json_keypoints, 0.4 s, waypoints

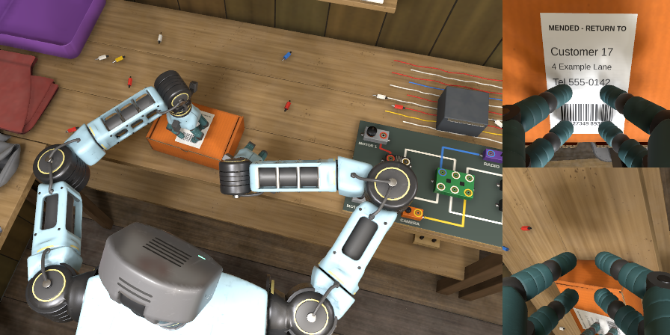R 444 -92 152, 53 -6 -84, -72 50 -49, 14, tips 19 -15 131, 19 15 131, -19 15 131, -19 -15 131. L 554 87 96, 5 -1 -100, -27 -96 0, 22, tips 18 19 131, 19 -19 131, -19 -19 132, -19 19 131. Base. Camera -21 -170 1181, 40 7 -91, 8 -100 -4
{"right": {"points": [380.3, -84.2, 253.1, 456.7, -100.2, 160.3, 432.0, -83.1, 143.4], "thumb": [18.6, -15.4, 130.7], "index": [18.6, 15.2, 131.2], "middle": [-18.6, 14.8, 131.0], "ring": [-18.6, -14.9, 130.9]}, "left": {"points": [548.8, 88.6, 215.8, 548.7, 66.9, 95.9, 560.0, 107.5, 96.0], "thumb": [18.2, 18.9, 130.9], "index": [18.6, -19.5, 131.2], "middle": [-18.6, -19.4, 131.5], "ring": [-18.6, 19.2, 131.0]}, "base": [0.0, 0.0, 0.000]}

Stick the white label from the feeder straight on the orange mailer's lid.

{"right": {"points": [380.9, -84.3, 252.7, 457.2, -100.3, 159.8, 432.5, -83.2, 143.0], "thumb": [18.7, -15.5, 130.6], "index": [18.6, 15.7, 131.2], "middle": [-18.6, 15.0, 131.1], "ring": [-18.6, -15.0, 130.7]}, "left": {"points": [548.0, 88.9, 204.8, 547.6, 67.2, 85.0, 558.9, 107.6, 85.0], "thumb": [18.2, 19.3, 131.7], "index": [18.6, -19.5, 131.5], "middle": [-18.6, -19.1, 130.9], "ring": [-18.6, 19.6, 131.2]}, "base": [0.0, 0.1, 0.000]}
